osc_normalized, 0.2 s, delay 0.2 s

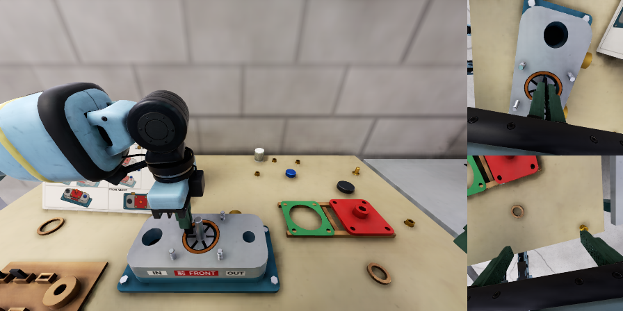R 370 -390 184, 0 -1 -100, -5 -100 1, 110. L 458 97 125, 0 0 -100, 100 1 0, 4. Base. Camera 235 0 409, 86 0 -51, 0 -100 0

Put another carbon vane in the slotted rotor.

[0.000, 0.000, 0.000, 0.000, 0.000, 0.000, -1.00, -0.003, -0.002, -0.006, 0.000, 0.000, 0.000, 1.00, 0.000, 0.000, 0.000]
